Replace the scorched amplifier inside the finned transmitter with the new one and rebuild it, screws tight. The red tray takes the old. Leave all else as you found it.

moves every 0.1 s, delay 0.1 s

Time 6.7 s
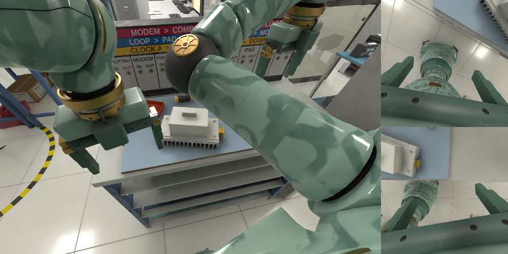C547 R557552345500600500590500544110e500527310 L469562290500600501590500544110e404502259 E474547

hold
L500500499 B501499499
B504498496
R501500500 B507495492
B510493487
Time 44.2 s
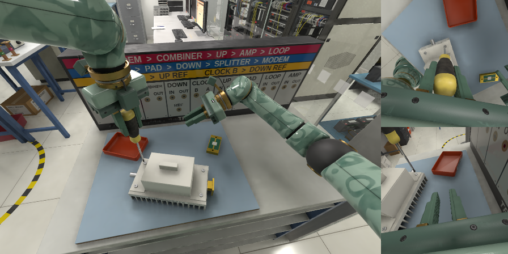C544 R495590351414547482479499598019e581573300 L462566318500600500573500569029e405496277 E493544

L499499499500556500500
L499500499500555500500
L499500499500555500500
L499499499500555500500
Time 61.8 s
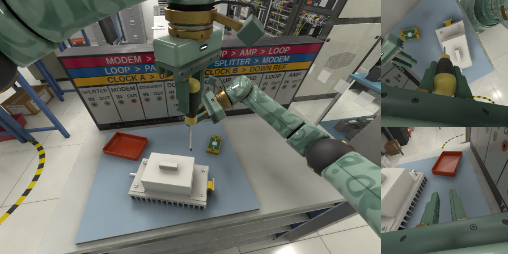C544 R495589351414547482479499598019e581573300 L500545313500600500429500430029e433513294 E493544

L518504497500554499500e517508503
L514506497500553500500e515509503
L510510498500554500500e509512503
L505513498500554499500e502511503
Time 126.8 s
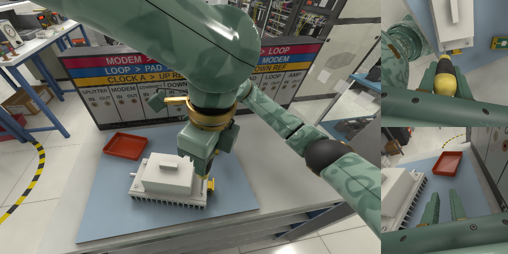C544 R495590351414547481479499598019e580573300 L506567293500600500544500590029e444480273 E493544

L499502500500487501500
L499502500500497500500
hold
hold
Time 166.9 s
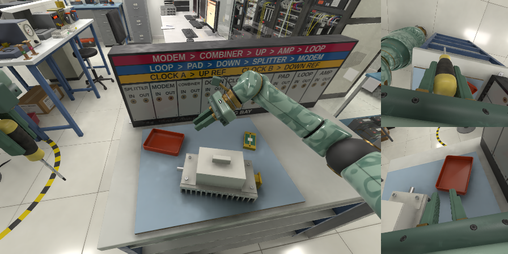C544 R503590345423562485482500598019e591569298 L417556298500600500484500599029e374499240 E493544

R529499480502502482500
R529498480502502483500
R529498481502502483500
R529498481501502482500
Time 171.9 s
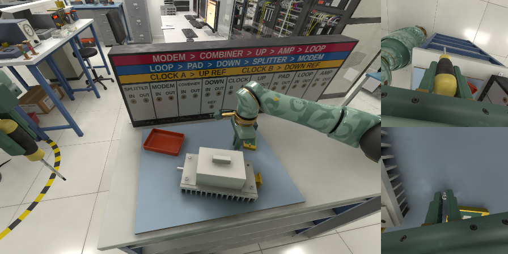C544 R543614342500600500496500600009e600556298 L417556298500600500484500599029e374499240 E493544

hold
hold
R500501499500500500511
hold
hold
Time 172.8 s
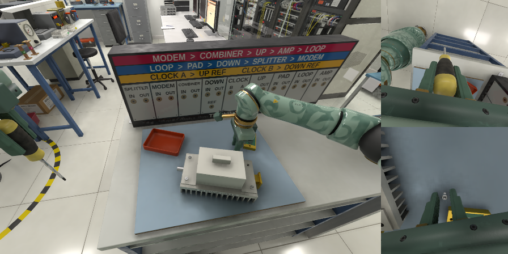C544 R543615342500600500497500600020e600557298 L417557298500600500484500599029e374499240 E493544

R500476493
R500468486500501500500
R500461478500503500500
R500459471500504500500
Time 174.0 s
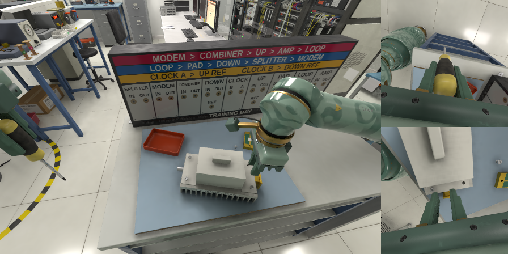C544 R542594304500600501512499599020e612549290 L417557298500600500484500599029e374499240 E493544

R500512484499502500500
R500504494
hold
R500499500500500500500
R500501500
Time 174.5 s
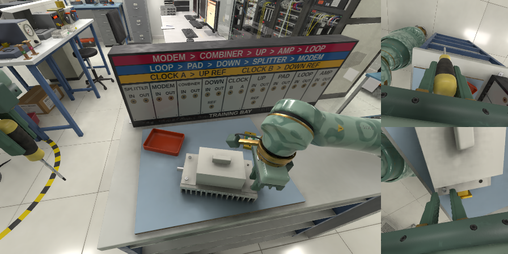C544 R542598298500600500514500599020e613553288 L417557298500600500484500599029e374499240 E493544

R500507499
R499513499
R499514499
R500512499
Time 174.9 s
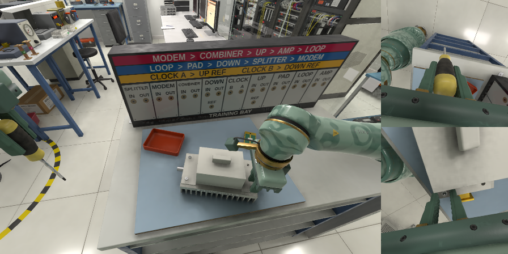C544 R542602298500600500514500599020e613555288 L417557298500600500484500599029e374499240 E493544

R501507499
R500502500
hold
R500499500
R500499500500500500480
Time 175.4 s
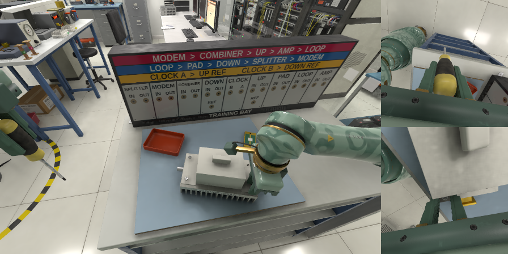C544 R542605298500600500514500599020e613556287 L417557298500600500484500599029e374499240 E493544

hold
hold
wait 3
R500497499
R500495499
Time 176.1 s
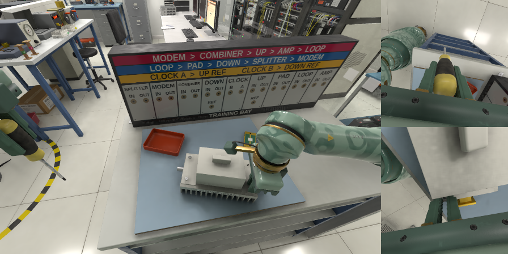C544 R542605298500600500514500599009e613556287 L417557298500600500484500599029e374499240 E493544

R500496500
hold
hold
hold
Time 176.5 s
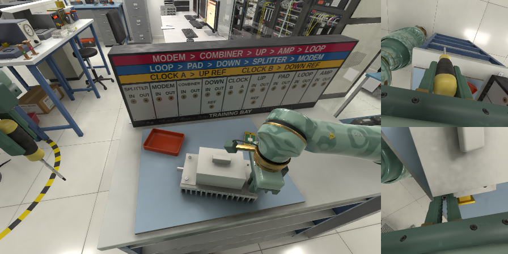C544 R542604298500600500514500599009e613556287 L417557298500600500484500599029e374499240 E493544

R501492499
R501486501
R504484510
R508486522
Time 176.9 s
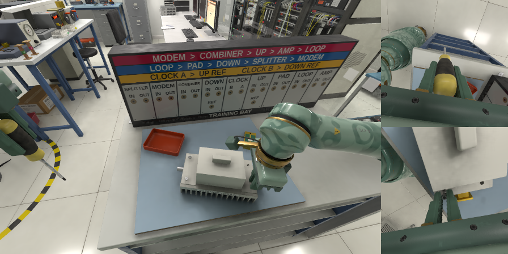C544 R542601298500600500514500599009e613554288 L417557298500600500484500599029e374499240 E493544

R514491535
R518497544
R519501548
R518505547
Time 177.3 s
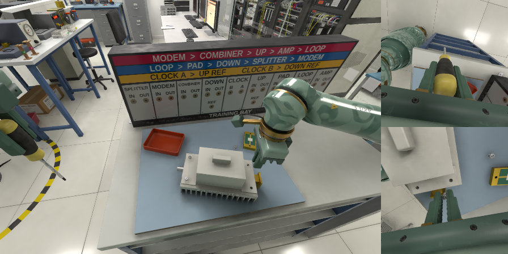C544 R549597315500600499514501599009e615550287 L417557298500600500484500599029e374499240 E493544

R515519539
R511534530
R508539520
R505533511
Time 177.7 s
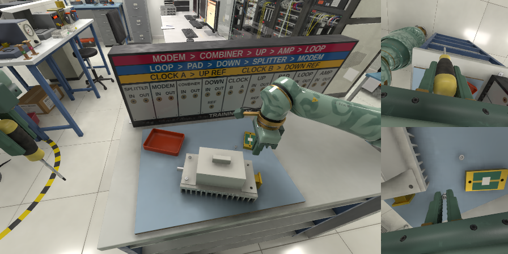C544 R555607330500600499514501599009e613552288 L417557298500600500484500599029e374499240 E493544

R502522504
R500512500
R500505499
hold
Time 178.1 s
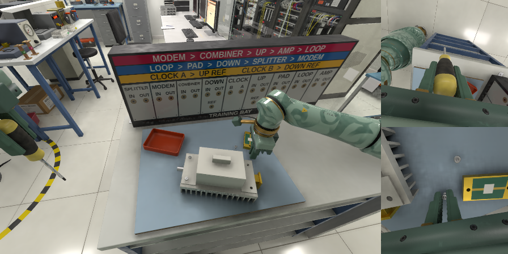C544 R556615332500600500514500599009e612557288 L417556298500600500484500599029e374499240 E493544

hold
R500501500500500500510
hold
hold
hold
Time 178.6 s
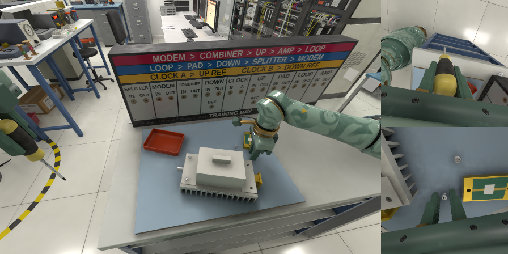C544 R556615332500600500514500599019e612557288 L417557298500600500484500599029e374499240 E493544

R500496499
R500490499
R498481499
R493473496500501500500
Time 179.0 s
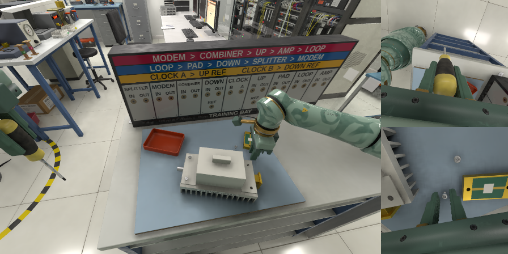C544 R556614332500600500514500599019e613556288 L417557298500600500484500599029e374499240 E493544

R486466493500503500500
R479461490500504500500
R475459488500504500500
R473460487500505500500
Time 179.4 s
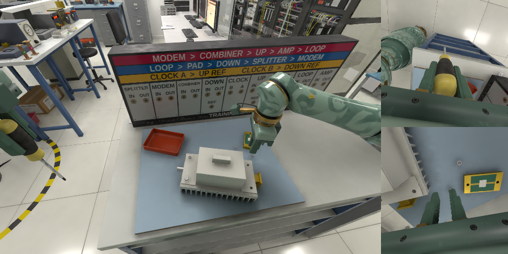C544 R550600330500600501518499598019e611551291 L417557298500600500484500599029e374499240 E493544

R470465485499506500500
R464474482499507500500
R459482480500507500500
R456487479500508500500
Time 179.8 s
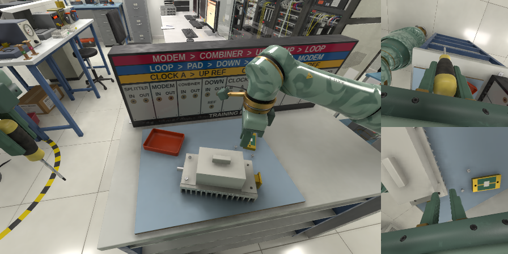C544 R539586324500600500525500597019e602546299 L417557298500600500484500599029e374499240 E493544

R456492479499508500500
R456497479500508500500
R455502479500508501500
R455507479500508501500
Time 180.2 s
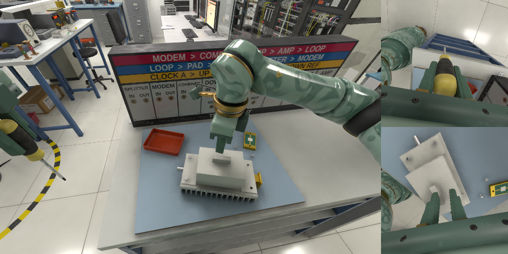C544 R520581316501600500536499593019e586546307 L417557298500600500484500599029e374499240 E493544

R460516481500507501500
R467528484500506500500
R476534488500505500500
R486532493500503501500
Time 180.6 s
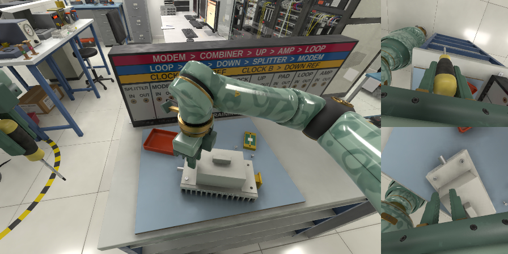C544 R500589307501600500548499588019e569553310 L417557298500600500484500599029e374499240 E493544

R493523496
R498510498
R500502499
hold
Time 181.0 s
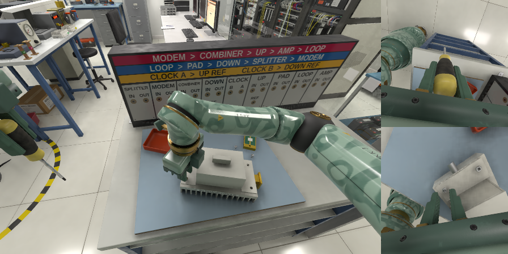C544 R496598304500600500550500586019e566560309 L417556298500600500484500599029e374499240 E493544

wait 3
R501499500
hold
hold
R500500500
hold
R500501499
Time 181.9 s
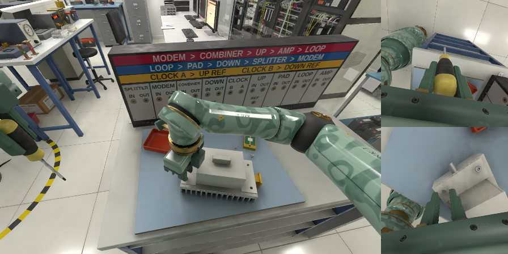C544 R496599305500600500550500587019e566560309 L417557298500600500484500599029e374499240 E493544

R500507499
R500513500
R500515500
R501512500
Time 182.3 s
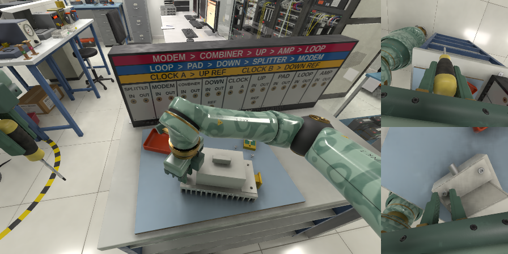C544 R496602305500600500550500587019e566562308 L417557298500600500484500599029e374499240 E493544

R500507499
R500502499
hold
R500499500500500500480
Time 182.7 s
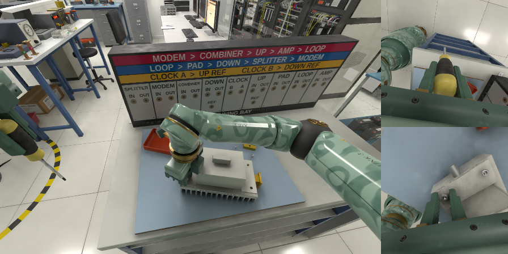C544 R496605305500600500550500587019e566564307 L417557298500600500484500599029e374499240 E493544

hold
hold
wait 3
R501497500
R501495500
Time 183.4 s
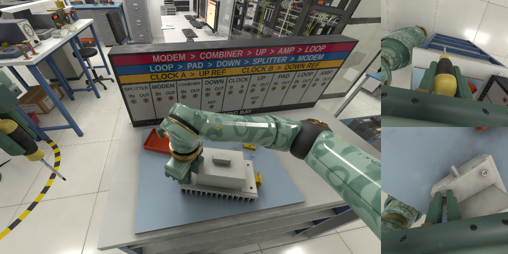C544 R496605305500600500550500587009e566564307 L417557298500600500484500599029e374499240 E493544

hold
hold
hold
R500492499
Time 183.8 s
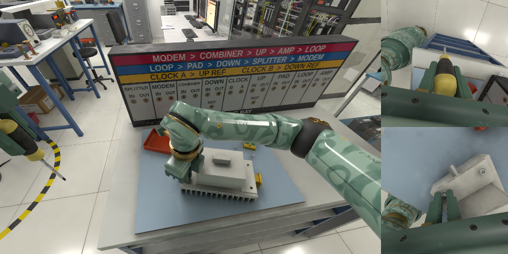C544 R496604305500600500550500587009e567563307 L417557298500600500484500599029e374499240 E493544

R500485501
R501479509
R503479520
R506486534
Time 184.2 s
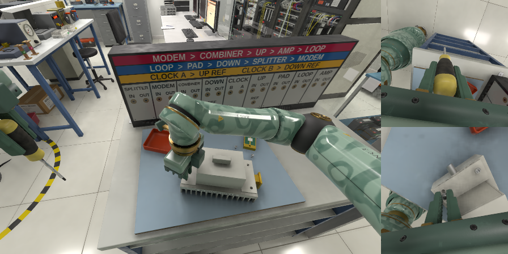C544 R496600306500600500550500587009e566560309 L417557298500600500484500599029e374499240 E493544

R508494546
R508502550500500500500
R508511548
R506526537
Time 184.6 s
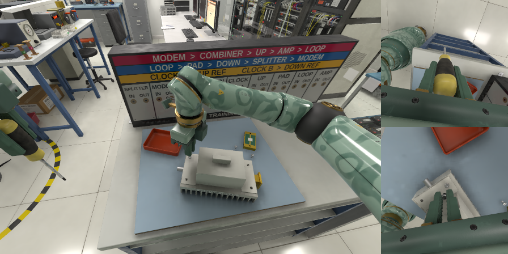C544 R499595324500600499550501587009e568554310 L417557298500600500484500599029e374499240 E493544

R505538525
R503540514
R501535506
R500523501
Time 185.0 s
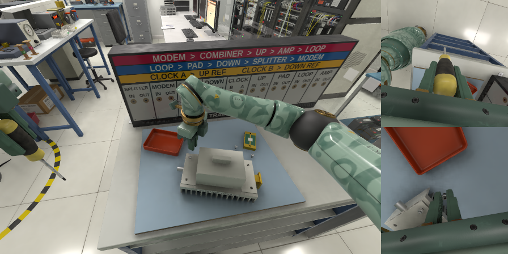C544 R501609337500600499550500587009e567560309 L417557298500600500484500599029e374499240 E493544

R500512499
R500505499
hold
hold
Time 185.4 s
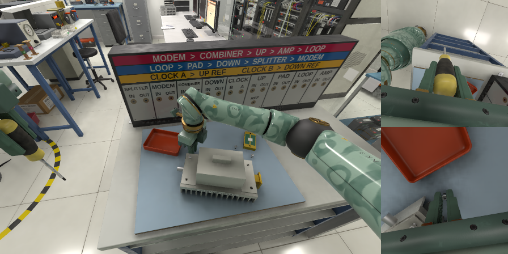C544 R501615337500600500550500587009e567564307 L417556298500600500484500599029e374499240 E493544

hold
R500502499500500500510
hold
hold
hold
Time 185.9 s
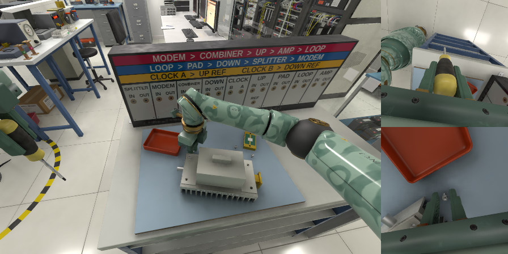C544 R501616337500600500550500587019e567564307 L417557298500600500484500599029e374499240 E493544

R500495499
R500489500
R500485500
R500485499
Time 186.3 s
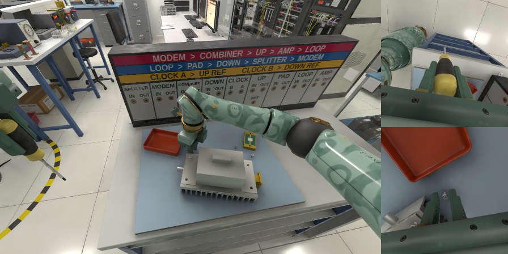C544 R501614337500600500550500587019e567563308 L417557298500600500484500599029e374499240 E493544

R500484499500497500500
R500480497500493500500
R500479495500488500500
R499481493500485500500
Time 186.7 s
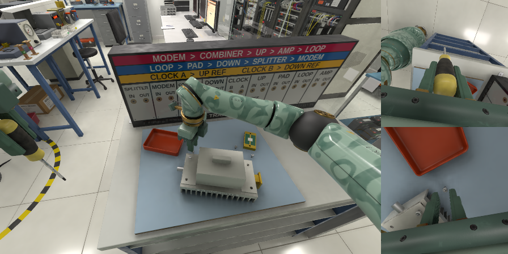C544 R501607337500600500546500589019e567558309 L417557298500600500484500599029e374499240 E493544

R499483493500483500500
R499485493499483500500
R499487493499482500500
R499489493500482500500
